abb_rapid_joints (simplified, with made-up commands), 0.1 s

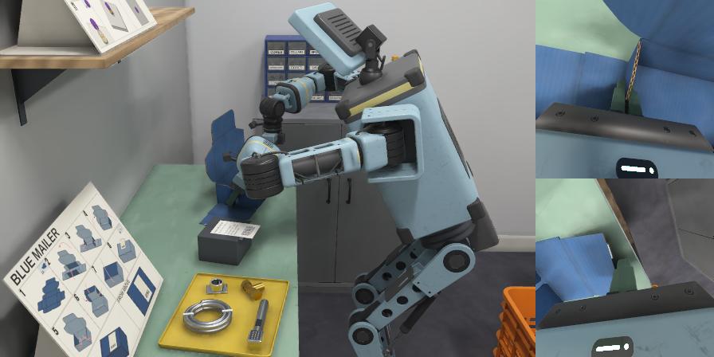R joints 126 53 -109 112 89 -77 63, 472 -268 21, 0 -1 -100, -10 -100 1, 0. L joints 110 34 -96 116 48 -77 81, 528 101 19, 51 -6 -86, -12 -99 0, 3. Torso joints 385. Base. Camera 63 1674 751, 20 -91 -37, -98 -21 0
T_ROB_R: MoveAbsJ [125.7,53.1,-109.1,111.5,88.9,-76.8,63.5], v10, fine, tool0;
T_ROB_R: g_MoveTo 0.0;
T_ROB_L: MoveAbsJ [109.6,33.9,-95.8,115.7,48.0,-77.3,81.2], v10, fine, tool0;
T_ROB_L: g_MoveTo 2.6;
Set_torso [385.1];
Set_base [0.0,0.0,0.0];

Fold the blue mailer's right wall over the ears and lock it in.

T_ROB_R: MoveAbsJ [124.9,52.1,-109.0,110.9,88.4,-76.4,64.1], v80, fine, tool0;
T_ROB_R: g_MoveTo 0.4;
T_ROB_L: MoveAbsJ [108.7,34.0,-96.7,115.3,46.2,-76.5,81.5], v80, fine, tool0;
T_ROB_L: g_MoveTo 0.4;
Set_base [0.0,-0.1,0.0];
